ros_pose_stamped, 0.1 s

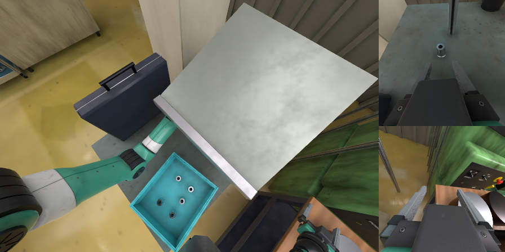R 502 -383 102, 79 -29 -54, -15 -95 29, 80. L 538 273 37, 74 11 -67, 14 -99 0, 54. Base. Camera 238 41 695, 25 27 -93, 73 -68 0
right_pose: {position: {x: 0.5021, y: -0.3831, z: 0.1019}, orientation: {x: 0.878, y: 0.000, z: 0.450, w: 0.164}}
right_gripper: {position: 0.0800}
left_pose: {position: {x: 0.5381, y: 0.2733, z: 0.0367}, orientation: {x: -0.911, y: -0.063, z: -0.406, w: 0.030}}
left_gripper: {position: 0.0540}
base: {forward: 0.0000, left: 0.0000, turn_left: 0.000}

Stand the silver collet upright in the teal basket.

right_pose: {position: {x: 0.5020, y: -0.3830, z: 0.1022}, orientation: {x: 0.878, y: 0.000, z: 0.450, w: 0.164}}
left_pose: {position: {x: 0.5560, y: 0.2761, z: 0.0309}, orientation: {x: -0.918, y: -0.064, z: -0.391, w: 0.028}}
